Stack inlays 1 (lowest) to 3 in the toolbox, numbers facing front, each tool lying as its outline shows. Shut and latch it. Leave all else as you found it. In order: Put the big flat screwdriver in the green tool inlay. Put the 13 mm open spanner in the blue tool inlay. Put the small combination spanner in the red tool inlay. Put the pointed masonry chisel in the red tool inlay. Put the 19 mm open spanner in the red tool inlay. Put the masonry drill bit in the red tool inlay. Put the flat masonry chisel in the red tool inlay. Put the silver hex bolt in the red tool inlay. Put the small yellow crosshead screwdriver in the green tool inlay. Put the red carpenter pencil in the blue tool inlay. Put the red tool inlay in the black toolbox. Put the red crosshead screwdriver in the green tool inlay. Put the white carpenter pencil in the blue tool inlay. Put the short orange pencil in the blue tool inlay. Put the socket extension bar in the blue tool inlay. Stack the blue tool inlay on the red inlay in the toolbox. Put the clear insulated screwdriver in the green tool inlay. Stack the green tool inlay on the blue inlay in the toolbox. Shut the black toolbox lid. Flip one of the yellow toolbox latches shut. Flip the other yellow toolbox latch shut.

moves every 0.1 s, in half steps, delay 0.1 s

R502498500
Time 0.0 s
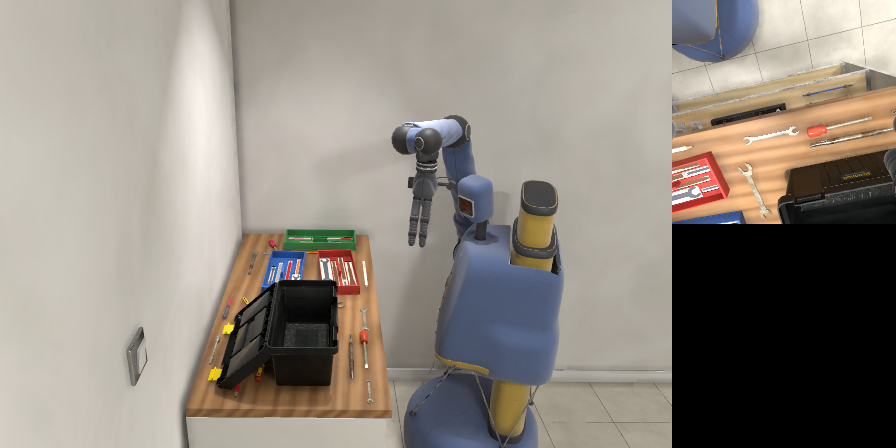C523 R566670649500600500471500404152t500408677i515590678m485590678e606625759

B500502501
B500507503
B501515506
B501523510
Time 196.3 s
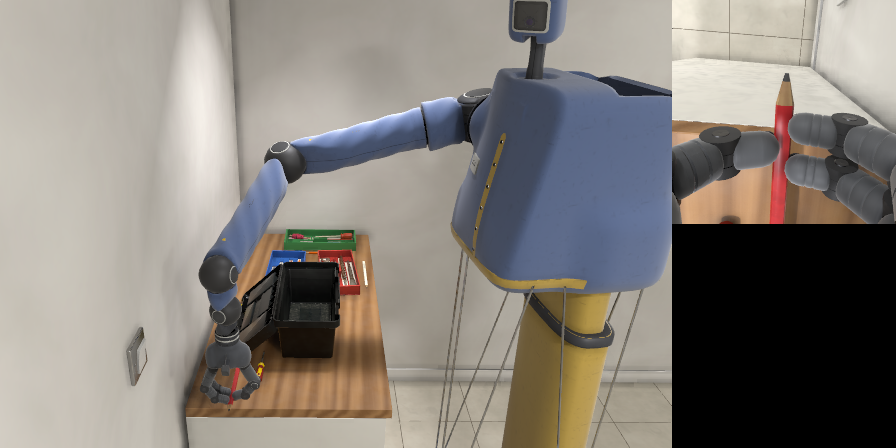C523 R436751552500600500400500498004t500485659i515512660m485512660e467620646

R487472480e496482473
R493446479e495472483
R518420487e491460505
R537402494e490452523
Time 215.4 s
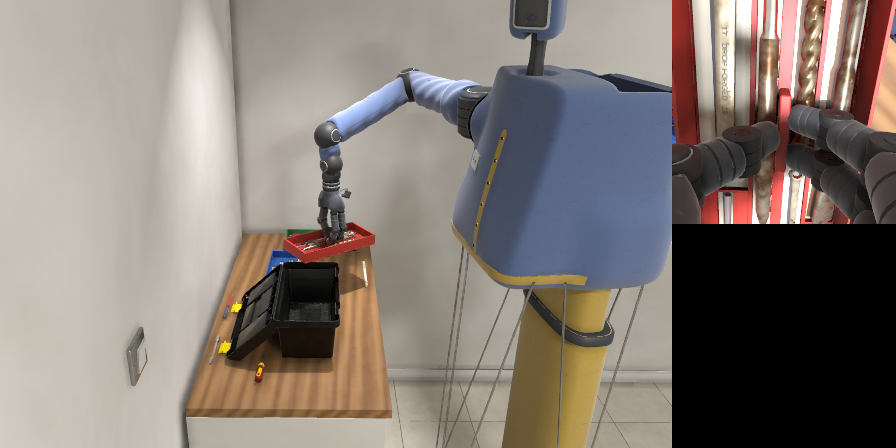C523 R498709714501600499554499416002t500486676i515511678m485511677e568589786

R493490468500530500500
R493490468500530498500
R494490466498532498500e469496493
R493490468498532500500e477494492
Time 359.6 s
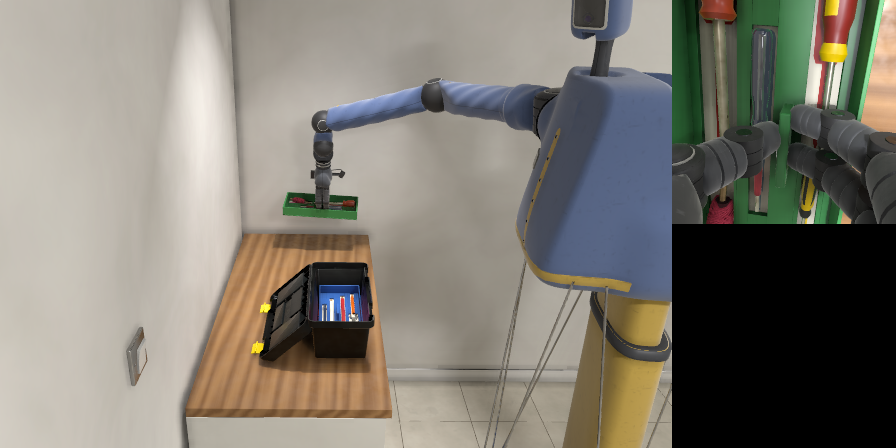C523 R491711800502597522489522403002t500487676i515512678m485512678e593594774

R506486406498524500500e472484487
R506494404496526499500
R508492406496526499500e457456480
R510496404496526497500e451444476
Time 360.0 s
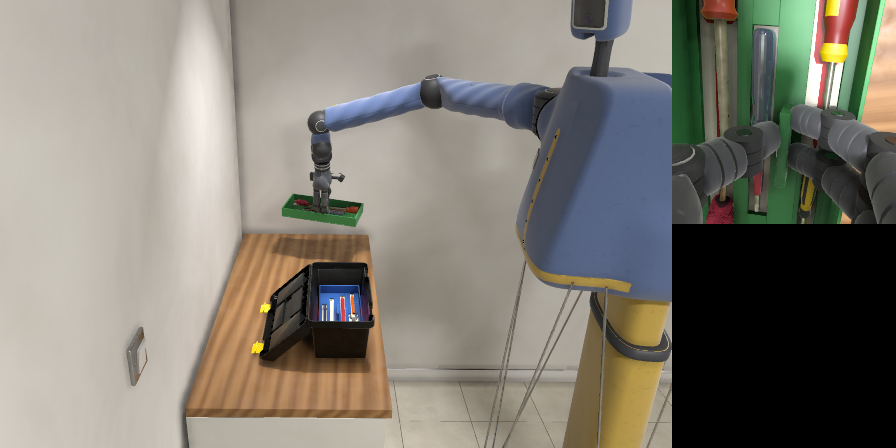C523 R492710780506598520471521406002t500487676i515512678m485512678e589589772

R509490402498528500500e461466477
R509492402498526500500
R510494406496526497500e463486478
R509498408496526497500e460480475
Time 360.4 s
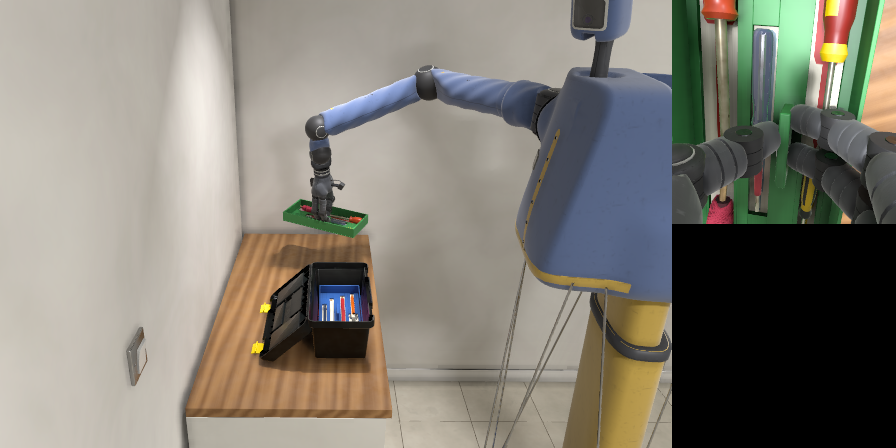C523 R494710760509598517453519414002t500487676i515512678m485512678e583582769

R506494406496526499500e460482473
R508494404496526499500e467488478
R508494406498526500500e466496476
R508492406498526500500e464484474
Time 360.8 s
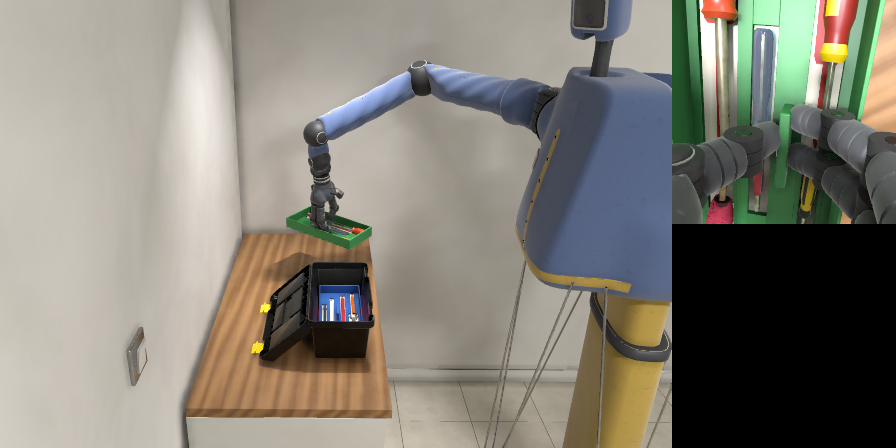C523 R495710739512598514436518425002t500487676i515512678m485512678e576579764

R508494406496524499500e468488476
R507492408496524501500e469500477
R508494406498526500500e471510479
R508494406498526500500e469514477
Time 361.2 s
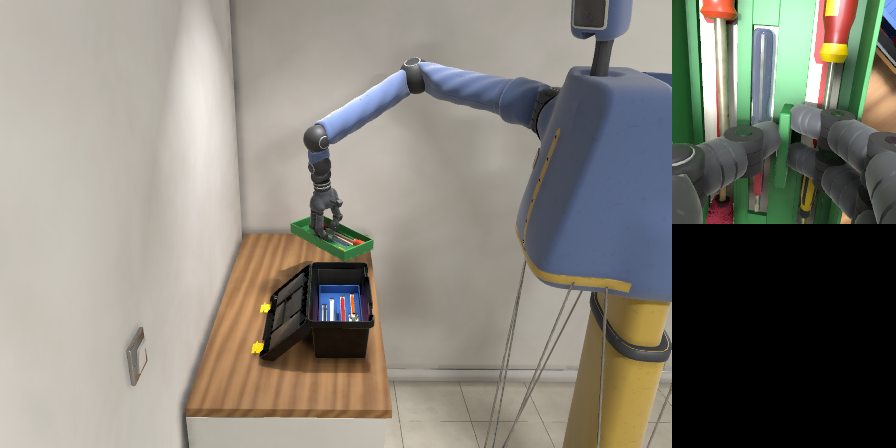C523 R497710719513599510423516439002t500487676i515512678m485512678e570577759

R509494408498526500500e466498472
R507492408498526502500e468484472
R507492408498524502500e467494470
R511494409496524499500e472510475
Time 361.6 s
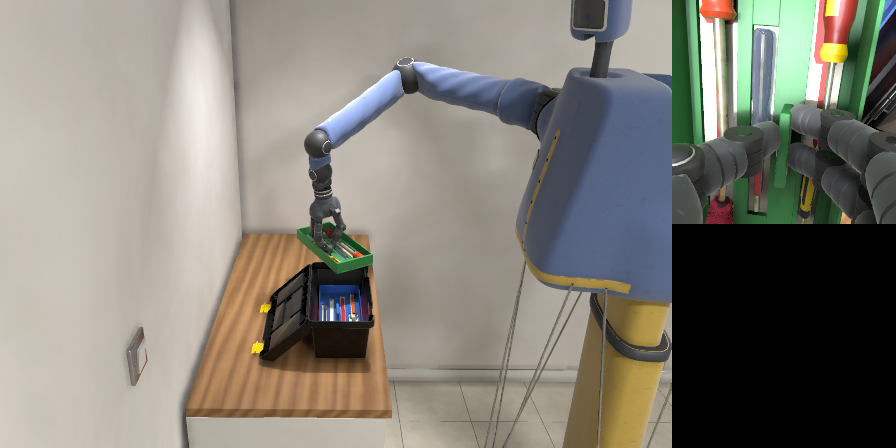C523 R498710699513599506412514455002t500487676i515512678m485512678e563576753

R508492406496526501500e472512475
R509496408498526502500e473518477
R507494408498524502500
R510496406498524500500e469516470
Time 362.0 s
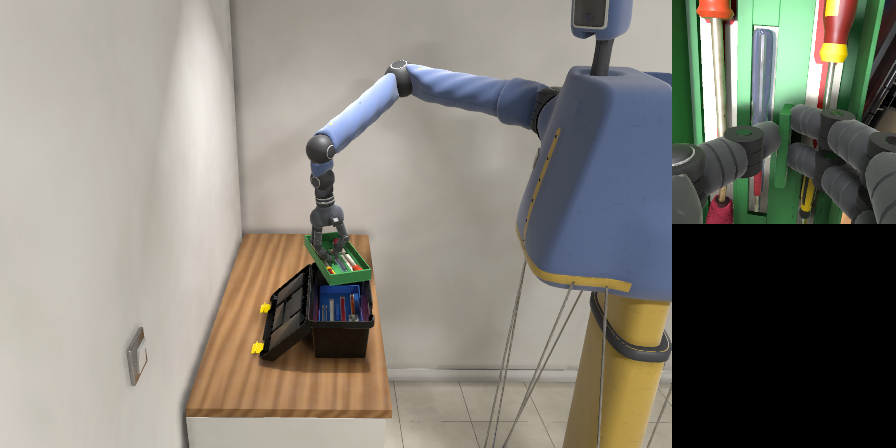C523 R500710678512599502405512473002t500487676i515512678m485512678e556579747

R508492406498526500500
R509492408498526502500
R508494414498524502500e473514469
R507494432498518502500
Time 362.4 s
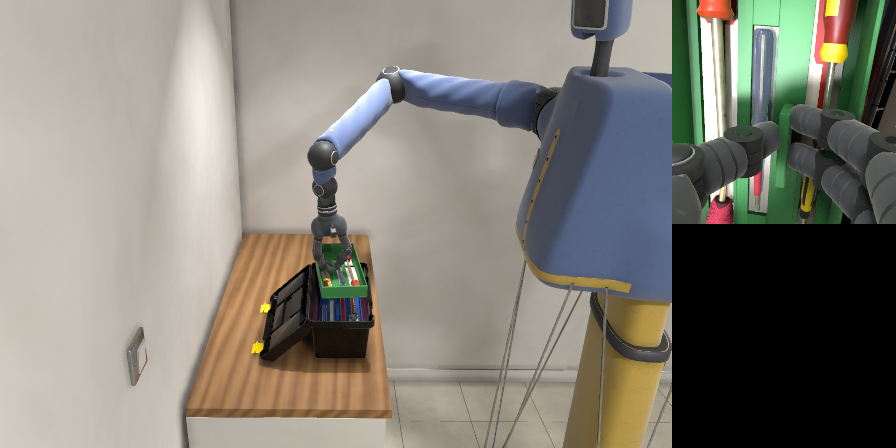C523 R501710659511599500401511492002t500487676i515512678m485512678e549582739

R504492450500512500500i500479490m500482492
R504494474500508500500
R504494490498502500500
hold
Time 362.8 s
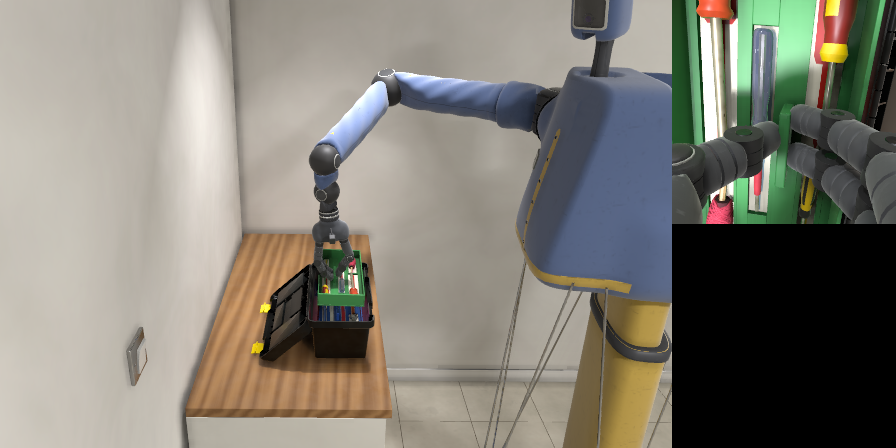C523 R502710652510599499401510498002t500487676i515512678m485512678e547583736

hold
hold
hold
R501496496
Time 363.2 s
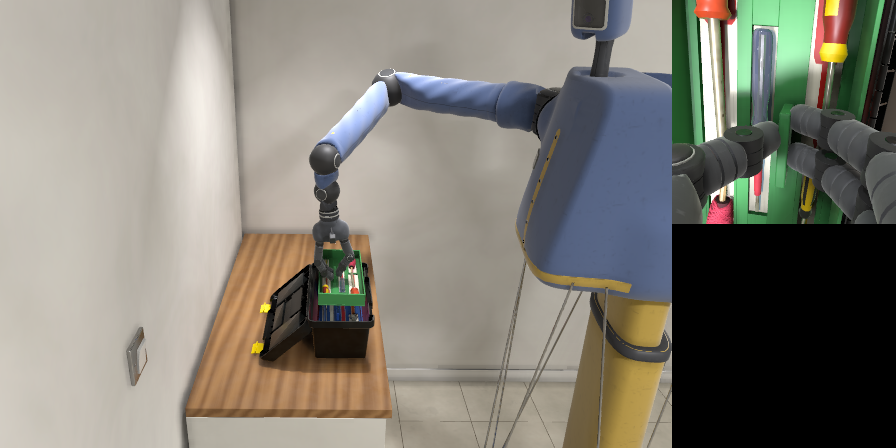C523 R502710652510599498401510498002t500487676i515512678m485512678e547583736

hold
R500496498
hold
hold
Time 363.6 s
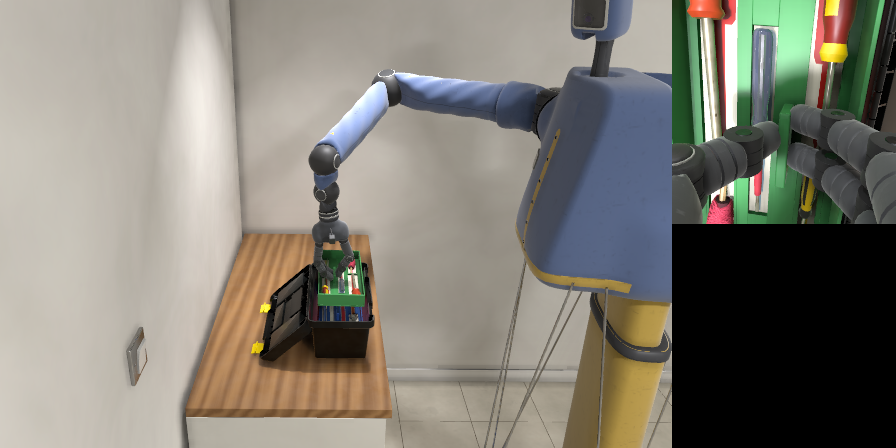C523 R502710652510599498401510498002t500487676i515512678m485512678e546583736

hold
R502514498498502500500
R502536498
R504550499e497534495
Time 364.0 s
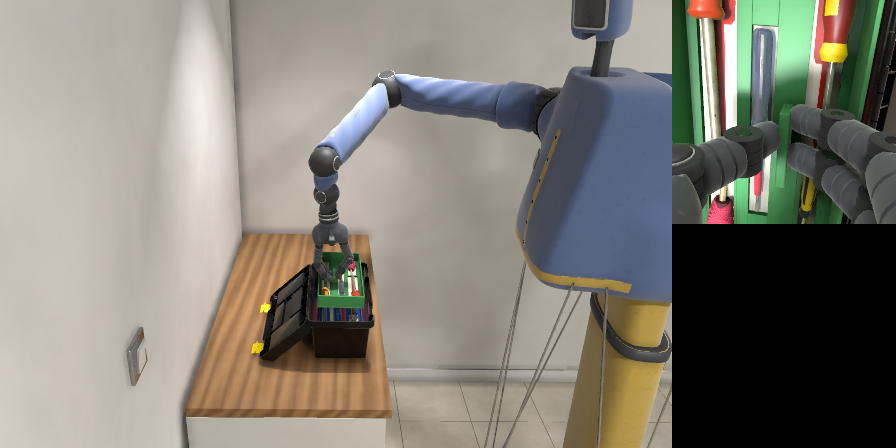C523 R502715652511599498401510499002t500487676i515512678m485512678e547586736

R503554496500500502500e495534493
R503554496499500504500e500536498
R502544498e500532498
R502532498500500502500e500524498
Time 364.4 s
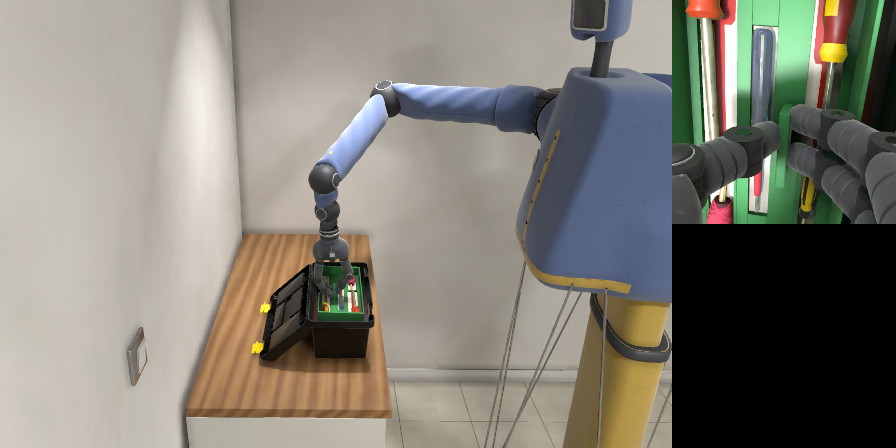C523 R501728652509600498400509498002t500487676i515512678m485512678e546593735

R504522499500500502500e502520500
R502516498e502518500
R502514498e500516498
R502514498e499516496
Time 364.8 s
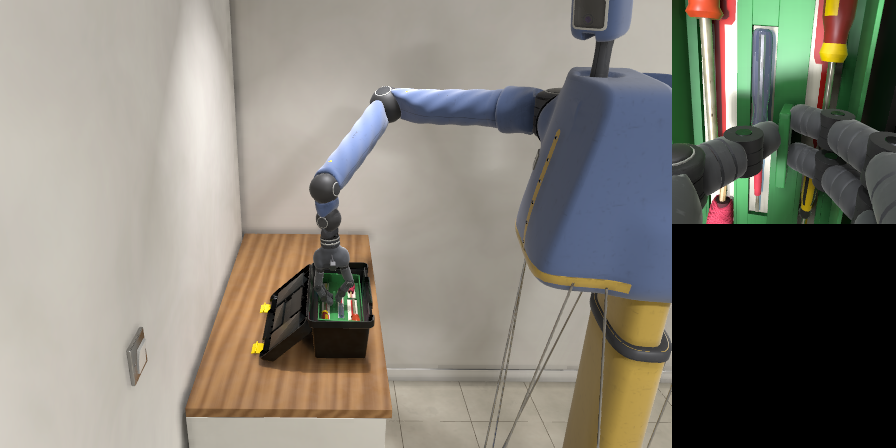C523 R502733652508600498400508498002t500487676i515512678m485512678e546597734

R500512498e499514496
R503506496e498506498
hold
hold
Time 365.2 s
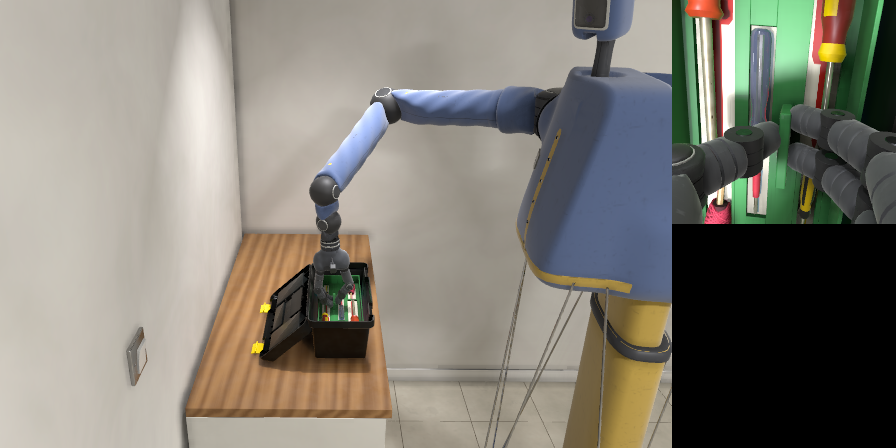C523 R502734652508600498400508498002t500488676i515512678m485512677e545598734

hold
R502500498
R503498496500500500500t500518491i500484493m500487495
R503496496t500506498i500494498m500495499
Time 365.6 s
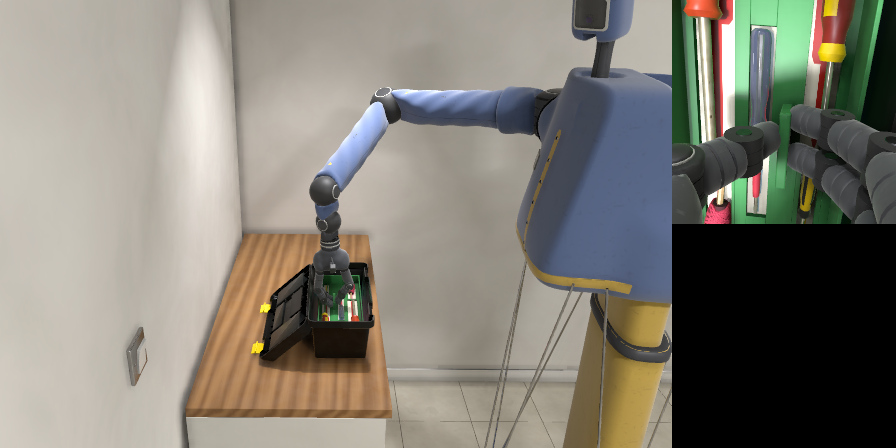C523 R502734652508600498400508498002t500487676i515512678m485512677e545597734

Rt500499500i500501500m500501500
Rt500498500i500502500m500502500
Rt500497499i500503499m500503499
hold
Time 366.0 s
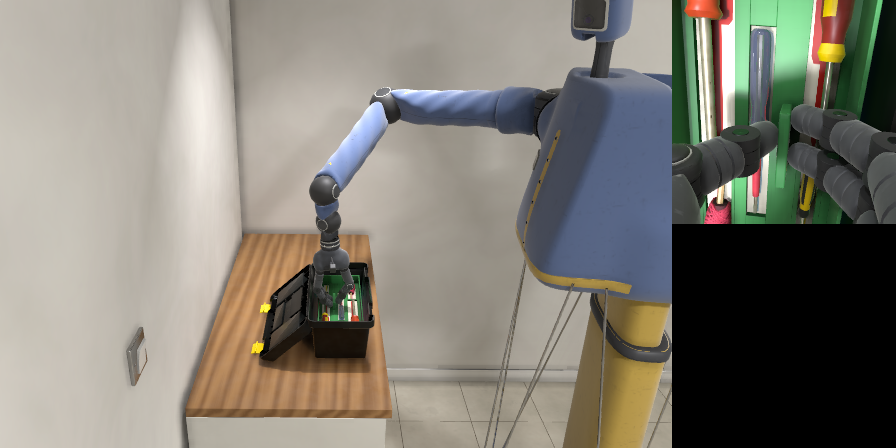C523 R502734652508600498400508498007t500485676i515514678m485514678e545597734

Ri500502500m500502500
Rt500499500i500502500
Rt500499501
Ri500501500
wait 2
R502482498
R502468498
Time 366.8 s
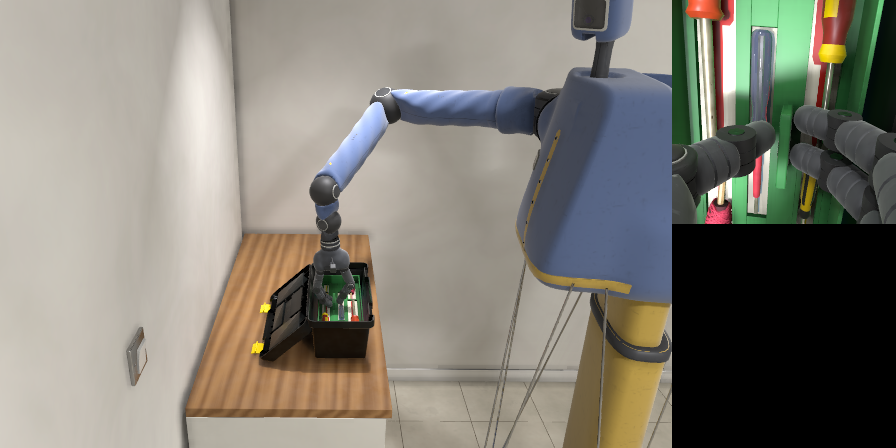C523 R502734652508600498400508498011t500482677i515517678m485516678e546597735

R502462498498500502500m500501500
R502460498495500505500t500499500
R502450500490500509500e533478542
R502440500484502509500t500495500i500505500m500505500e546474554
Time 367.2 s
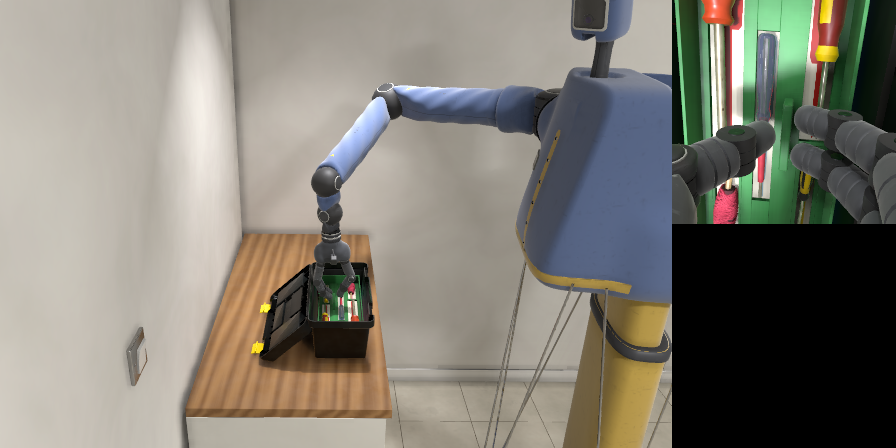C523 R502725652505600495400505498012t500482677i515517678m485516678e550592740

R504430501483502507500t500494500i500506500m500506500
R504426501483500503500
R500440498486500502500t500498500
R500460498490500500500
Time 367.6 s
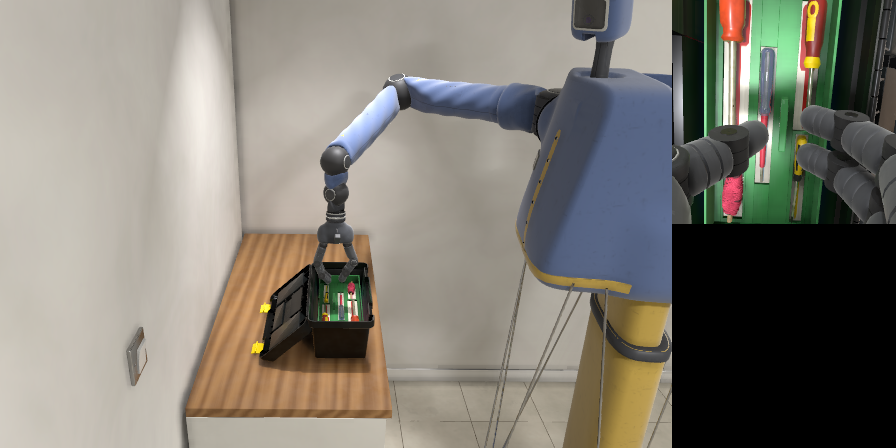C523 R502710652500598482400500499023t500476677i515522678m485522678e560587751

R501480496
hold
hold
hold
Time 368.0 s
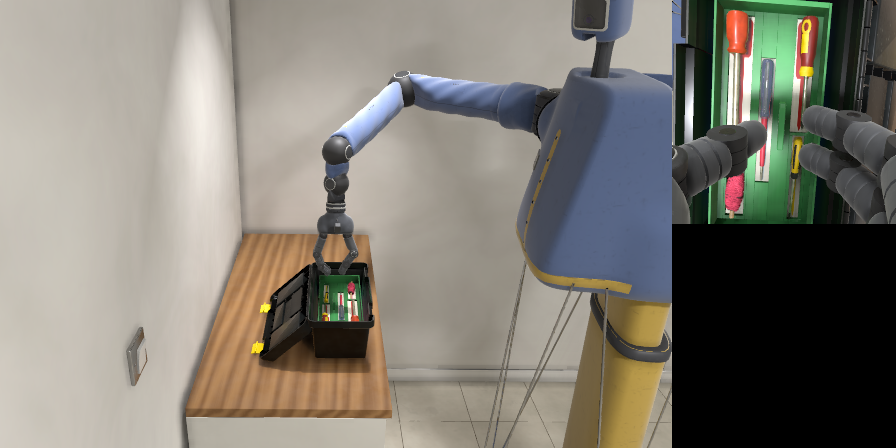C523 R502707652500598479400500499024t500476677i515523678m485522678e561587752

hold
hold
R502496498
hold
R502498498
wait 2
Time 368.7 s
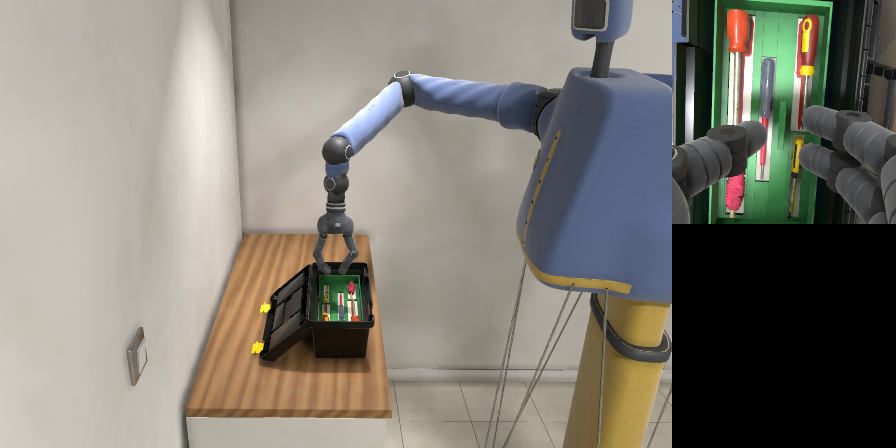C523 R502707652500598479400500499024t500476677i515523678m485522678e561587752

hold
R487496516502492500500t500491500i500509500m500509500
R472496536506484501500t500483500i500517500m500517500e495486495
R454498555508478501500t500477500i500523500m500524500e490476490
R444498568508474501500
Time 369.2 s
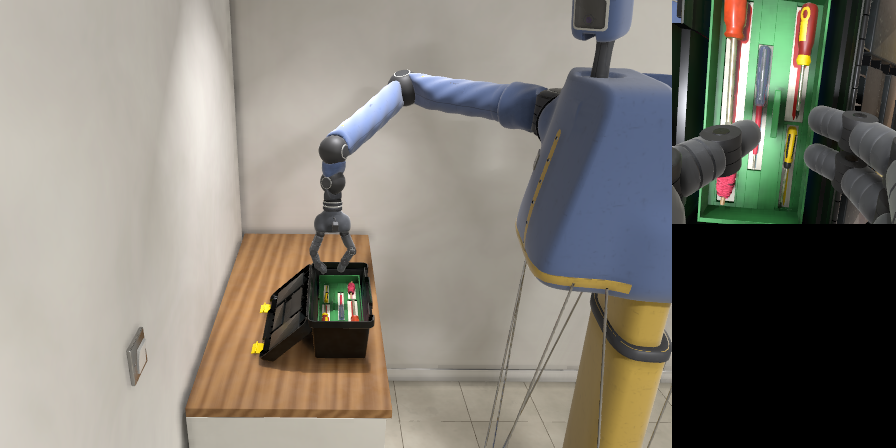C523 R499707657501598481400500493039t500468677i515530678m485530678e561585752

R438498577510470502500i500510500
R436496578512468502500
R436496578511468504500e481478481
R436496578511468506500e481476479
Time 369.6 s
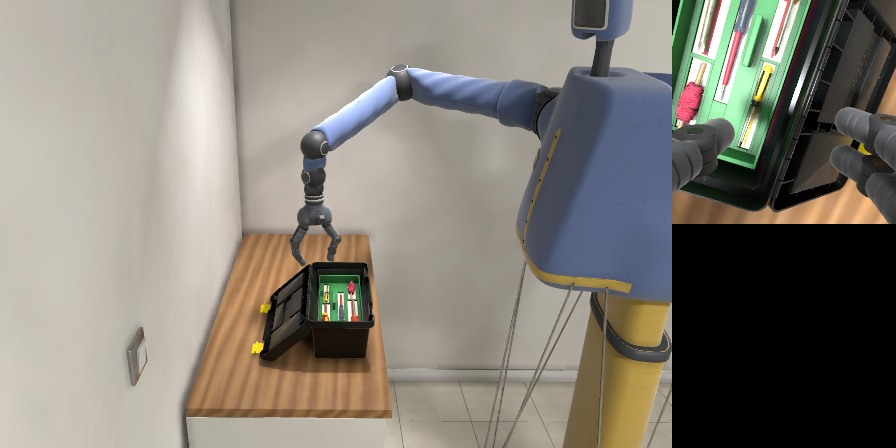C523 R483707676504599488406500467073t500452677i515547678m485547678e557579748

R438496581511468506500
R438496579511468506500
R438498579511470506500
R443508573509472508500
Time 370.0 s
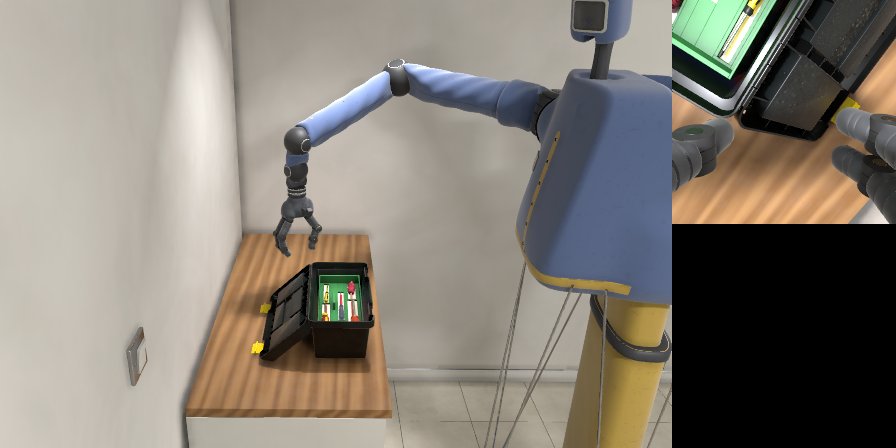C523 R468707694502600496417500445073t500452677i515547678m485548678e554575744

R464530547495482505500e496522499
R489552518477494502500e509544516
R501558506469498503500e522562528
R504552503465500502500e524570528
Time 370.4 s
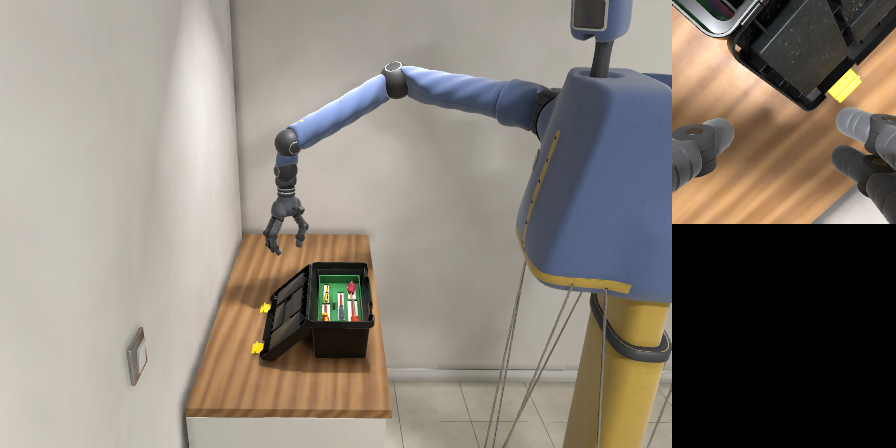C523 R461716703501599486423492436073t500451677i515547678m485548678e555583746

R504548501463502502500e525568522
R504550499461502502500e518570515
R504550499461500502500
R504552501463500502500
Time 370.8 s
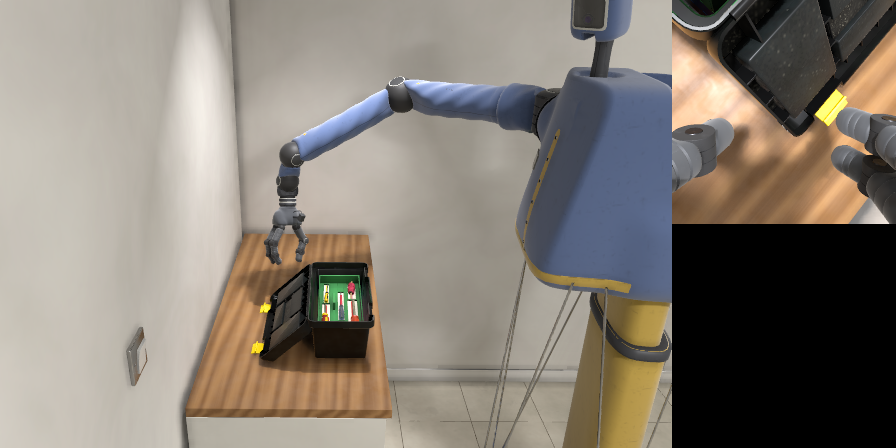C523 R462727704501592460423475441073t500451677i515547678m485548678e560596750

R502552500463502502500
R504552499464502500500
R504550499464502500500
R504546499465500500500
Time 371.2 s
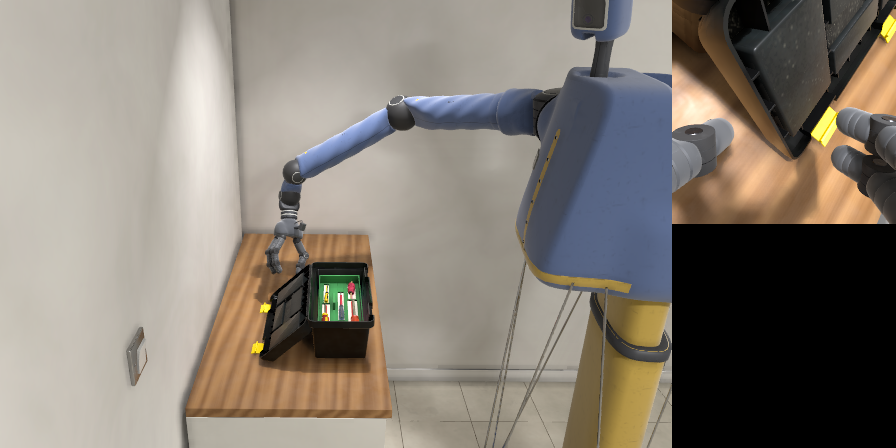C523 R461738704501577436423460450073t500451677i515547678m485548678e559613747

R504536499473500502500
R503522496484502501500
R503508496492502501500
hold
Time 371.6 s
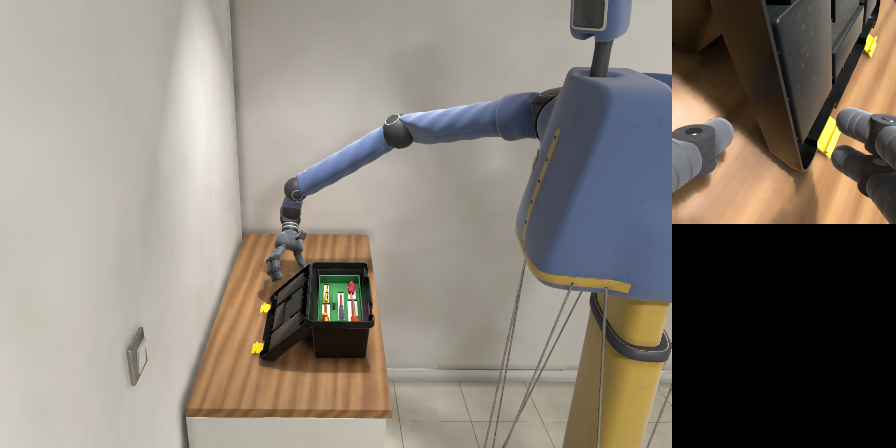C523 R461745704501565424423452458073t500451677i515547678m485548678e558622742

hold
R504498499
hold
hold
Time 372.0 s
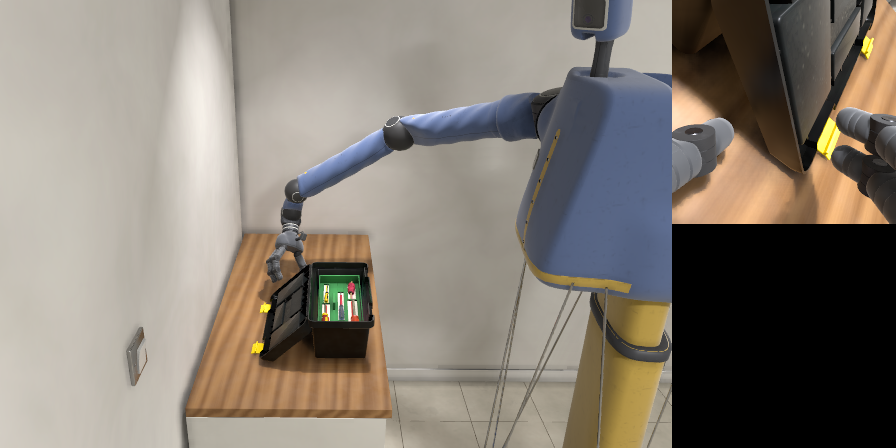C523 R462746704500564424423451458073t500451677i515547678m485548678e558623742

R501502482
R501508468
R503512460
R504512462
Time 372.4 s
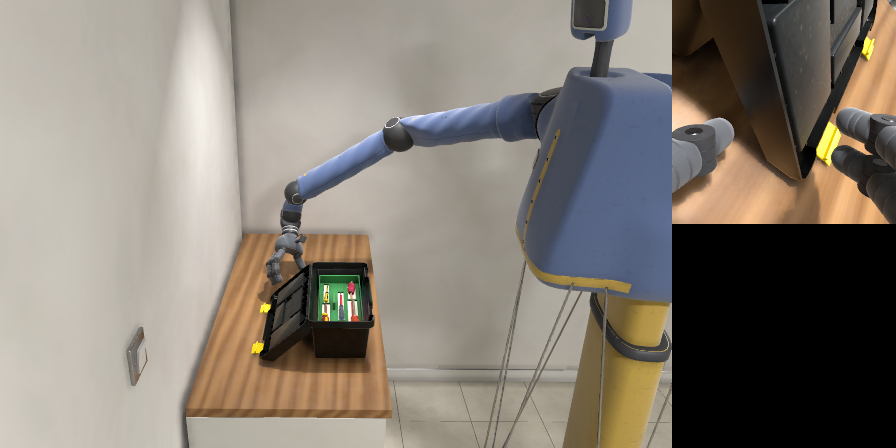C523 R461747700501565424423451458073t500451677i515547678m485548678e558624741

R504512464
R503510470
R503504480
R501498492
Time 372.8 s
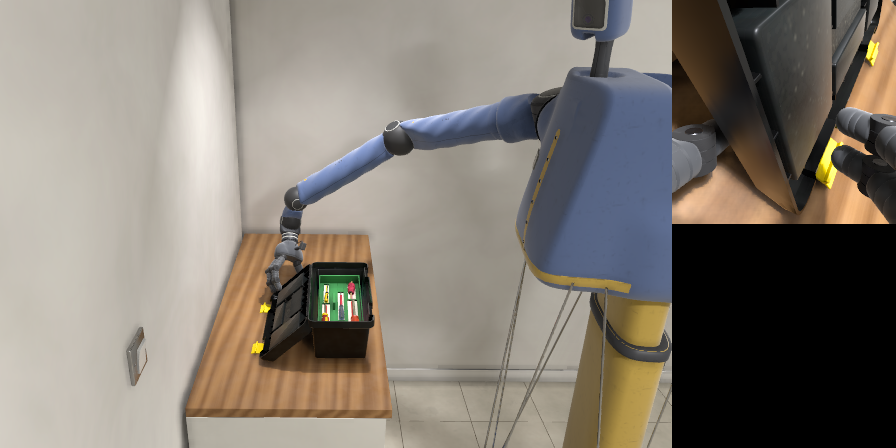C523 R462750693501564424423451458073t500451677i515547678m485548678e558627740

R496490497501500506500
R489484496504498513500
R485480495505498517500
R481478495507496521500
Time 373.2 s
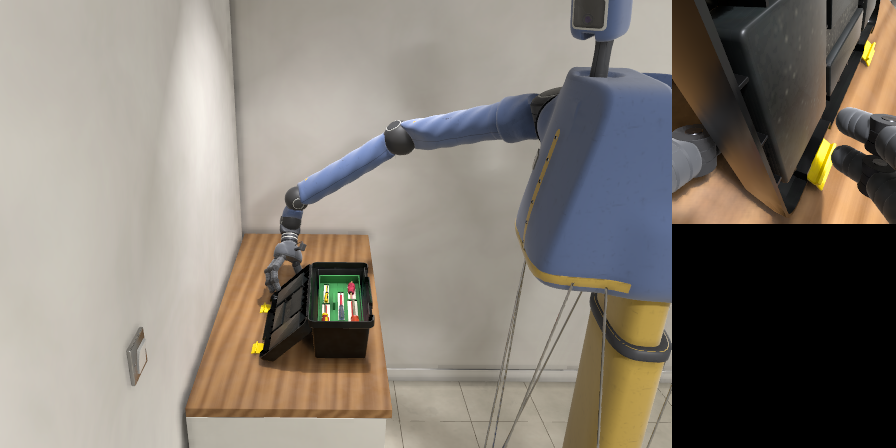C523 R460749692497566425427447457074t500451677i515547678m485548678e560625743

R479476494507496521500
R479474494505498521500e510488514
R481474495504496523500
R483474495504496523500t500502500
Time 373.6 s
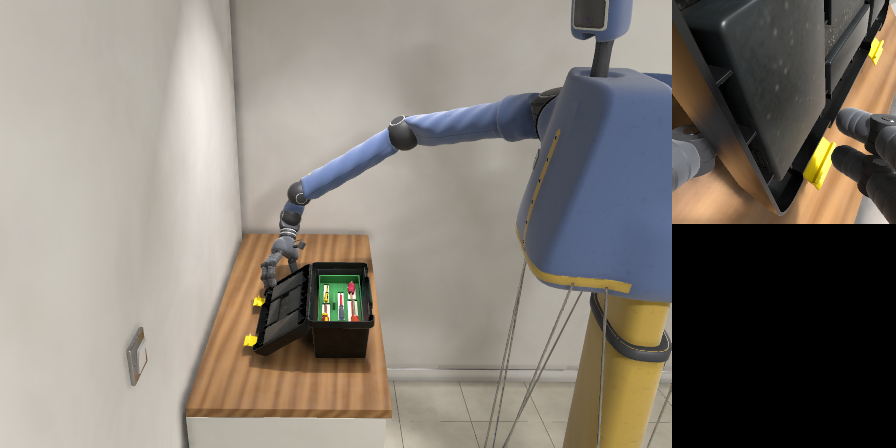C523 R455745692488568427437438452075t500450677i515547678m485548678e564622748

R483472495504496523500
R485470493504494525500
R485466495503492529500t500503500
R487464496503492529500
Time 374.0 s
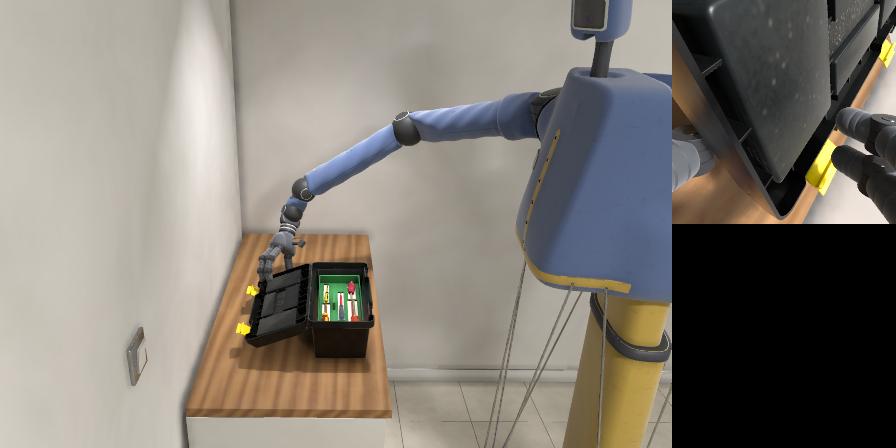C523 R450739691479567429452429448075t500450677i515547678m485548678e568620753

R487464496501492529500
R489464496501490529500t500503500
R493464495502488527500t500503500
R497464495504488527500
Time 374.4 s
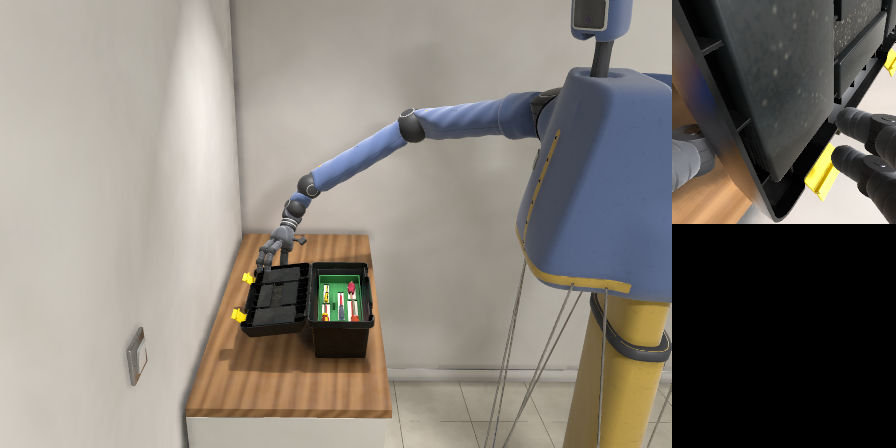C523 R447732691470562428473422444075t500450677i515547678m485548678e573618757

R501464496506486525500
R503464496506484525500t500503499
R505464497504484525500
R507466497504484523500t500503500
